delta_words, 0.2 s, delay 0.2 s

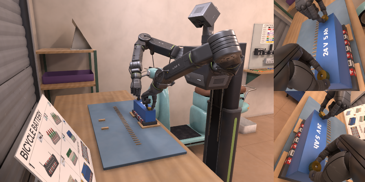R 7 349 1143, -1 100 1, 1 1 -100, 7, tips 13 26 104, 14 54 105, 6 37 56, -8 33 51, -18 33 46. L 64 348 971, 1 100 -1, 73 -2 -69, 7, tips 14 -26 104, 13 -54 105, 6 -37 55, -8 -34 50, -18 -33 45. Base. Camera 461, 0 26 97, 100 1 0

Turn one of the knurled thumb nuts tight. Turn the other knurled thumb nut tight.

R right 1 up 1 near 1 cw 24 close 7t500509498i501491497m500500498r500500498l500500498 L left 1 tipaway 1 cw 27 close 7t499490497i502511497m500499498r500499498l500499498 B500500500
